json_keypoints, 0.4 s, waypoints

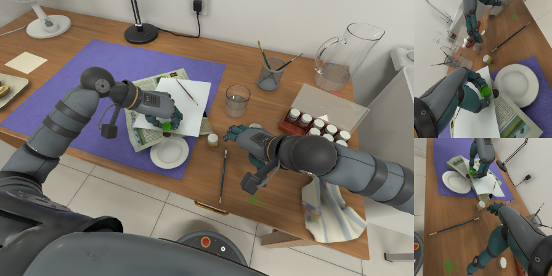R 350 0 827, 0 0 -100, 64 77 0, 96, tips 15 -30 113, 21 123 113, 4 123 114, -13 124 111, -28 118 91. L 394 246 820, 18 7 -98, -41 91 -1, 22, tips 14 -28 124, 24 -66 126, 6 -63 126, -10 -42 59, -22 -40 53. Camera 119 23 1282, 50 17 -85, 32 -95 0
{"right": {"points": [349.5, 0.1, 947.2, 312.5, -44.4, 827.2, 387.1, 44.4, 827.3], "thumb": [15.1, -29.7, 112.7], "index": [21.1, 122.6, 112.7], "middle": [4.0, 123.4, 114.3], "ring": [-12.5, 123.9, 110.9], "little": [-28.4, 118.0, 91.4]}, "left": {"points": [373.1, 237.2, 937.4, 385.6, 265.2, 819.5, 402.9, 226.9, 819.7], "thumb": [14.5, -27.8, 124.4], "index": [23.9, -66.3, 125.8], "middle": [6.0, -63.4, 125.6], "ring": [-10.4, -41.5, 58.7], "little": [-21.8, -40.4, 53.3]}}

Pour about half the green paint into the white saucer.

{"right": {"points": [349.8, 0.2, 947.2, 312.8, -44.3, 827.1, 387.4, 44.5, 827.2], "thumb": [15.0, -29.8, 112.3], "index": [21.0, 123.1, 112.8], "middle": [4.1, 123.4, 114.2], "ring": [-12.5, 124.1, 110.8], "little": [-28.7, 119.5, 89.8]}, "left": {"points": [364.1, 232.2, 936.1, 382.9, 255.4, 819.1, 394.0, 230.6, 819.1], "thumb": [15.4, -35.6, 122.5], "index": [22.7, -61.6, 124.8], "middle": [5.9, -59.7, 124.3], "ring": [-10.4, -41.6, 58.4], "little": [-21.4, -40.4, 53.8]}}
